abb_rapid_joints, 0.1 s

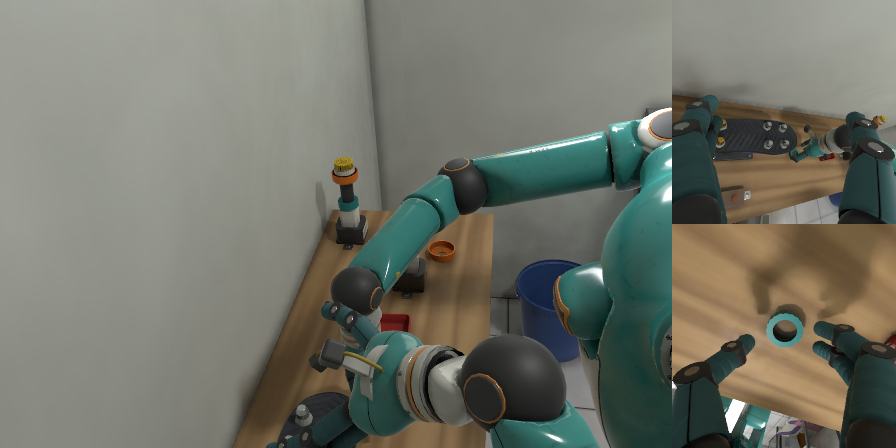R joints 94 15 -72 73 -102 88 -51, 465 94 852, 1 -1 -100, 61 -79 1, 60, tips 0 -39 145, 12 38 146, -12 38 147. L joints 5 80 53 134 87 -72 145, 416 348 1189, 83 -27 -48, -3 -90 43, 126, tips 0 75 145, 12 -74 147, -12 -74 147. Torso joints 457. Base. Camera 198 722 1650, 34 -76 -55, -93 -34 -11
T_ROB_R: MoveAbsJ [93.9,14.6,-72.0,72.7,-102.4,88.3,-51.2], vmax, fine, tool0;
T_ROB_R: g_MoveTo 60.4;
T_ROB_R: Set_thumb [0.0,-39.3,145.3];
T_ROB_R: Set_index [11.5,38.1,146.3];
T_ROB_R: Set_middle [-11.5,38.4,146.5];
T_ROB_L: MoveAbsJ [4.7,79.7,52.9,134.3,86.9,-72.0,145.0], vmax, fine, tool0;
T_ROB_L: g_MoveTo 126.1;
T_ROB_L: Set_thumb [0.0,75.1,145.4];
T_ROB_L: Set_index [11.5,-74.1,146.5];
T_ROB_L: Set_middle [-11.5,-74.1,146.5];
Set_torso [457.1];
Set_base [0.0,0.0,0.0];

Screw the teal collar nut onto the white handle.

T_ROB_R: MoveAbsJ [92.4,14.0,-73.2,72.0,-103.5,86.7,-51.5], vmax, fine, tool0;
T_ROB_R: g_MoveTo 56.3;
T_ROB_R: Set_thumb [0.0,-35.9,145.3];
T_ROB_R: Set_index [11.5,36.0,146.2];
T_ROB_R: Set_middle [-11.5,36.2,146.5];
